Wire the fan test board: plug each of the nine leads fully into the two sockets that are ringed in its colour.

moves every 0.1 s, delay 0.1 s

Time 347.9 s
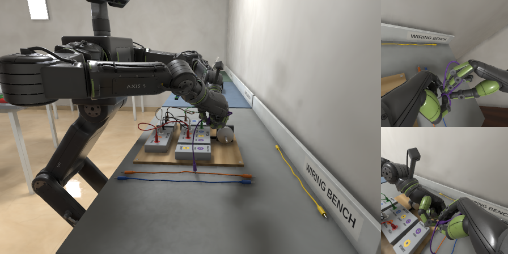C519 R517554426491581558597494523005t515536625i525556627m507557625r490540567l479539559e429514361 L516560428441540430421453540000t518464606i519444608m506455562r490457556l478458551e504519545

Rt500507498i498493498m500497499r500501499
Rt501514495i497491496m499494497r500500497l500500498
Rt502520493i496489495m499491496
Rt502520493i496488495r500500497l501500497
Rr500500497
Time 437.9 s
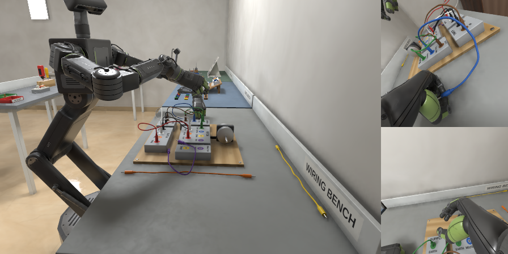C519 R515551525533572561590495456022t515528625i524565625m507565625r490540566l479539559e435530442 L511607580500600499490501599002t518467605i519443606m506457573r490460565l479461559e449539639

L499496501m500500497r500500497
L499490500m500500497r500500497l501500497
L499483499t501491497i502509496m500500497
L499479499500498502500m500500497r500500497
L499477499500495506500m500500497r500500497l500500498
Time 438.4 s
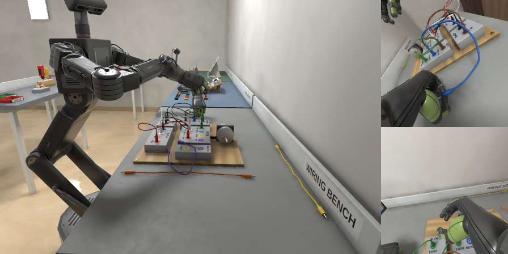C519 R515551525533572561590495456022t515528625i524565625m507565625r490540566l479539559e435530442 L510602580500600500489500599000t518465605i519444607m506457569r491460561l480461554e448537641

R498498503 L498476496500492509500e506486498
R496497509 L498476495500490511500t501491496m500500497r499499498l500499498
R493494517 L498477494500489512500
R490491525501501500500 L497478493500488513500
R489490532 L496478492500488513500m500499498r500499499l500499499
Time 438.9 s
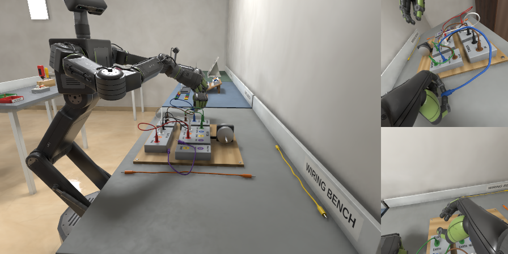C519 R513549531533572561590496456022t515528625i524565625m507565625r490540566l479539559e437530445 L509590577481598498473497596000t517465606i520444608m506457564r490459558l479460552e451530640

R489489534e517497524 L496478492500488513500
R488488535e517494525 L495479490500488513500
R487488534 L494480489500489513500t502491496m500499500r500499499l500499500
R487491533 L495480489500489513500
R486494532 L494481488500488513500
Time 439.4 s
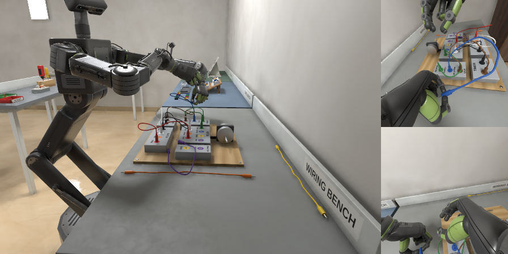C519 R507544549534571561589496455022t515528625i524565625m507565625r490540566l479539559e446529458 L506579572459591491454487588000t517465606i520444608m506455563r490458556l478459551e453525638

R485500527 L494481488500488513500
R485506518 L493482488500488512500
R487511508e500506504 L493482487500488513500e503490496
R491513499e497506496 L493481487501488513500
R494513493e495508492 L494481488501489512500
